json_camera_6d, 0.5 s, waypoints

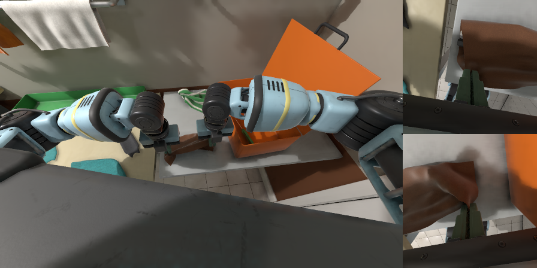R 42 33 510, 1 54 84, 99 -12 7, 3. L -124 59 495, 1 54 84, 99 -11 6, 2. Base. Head 9 57. Camera 1307, 0 -54 -84
{"right": {"position": [0.042, 0.033, 0.510], "rotation": [-0.137, -0.832, 0.538, 0.991, -0.118, 0.069], "gripper": 0.003}, "left": {"position": [-0.124, 0.059, 0.495], "rotation": [-0.130, -0.834, 0.537, 0.992, -0.114, 0.063], "gripper": 0.002}, "base": [0.000, 0.000, 0.000], "head": [0.162, 0.999]}

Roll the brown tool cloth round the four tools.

{"right": {"position": [0.036, 0.003, 0.509], "rotation": [-0.132, -0.833, 0.537, 0.991, -0.119, 0.059], "gripper": 0.000}, "left": {"position": [-0.126, 0.024, 0.496], "rotation": [-0.128, -0.833, 0.539, 0.992, -0.107, 0.070], "gripper": 0.000}, "base": [0.000, 0.000, 0.000], "head": [0.161, 0.999]}
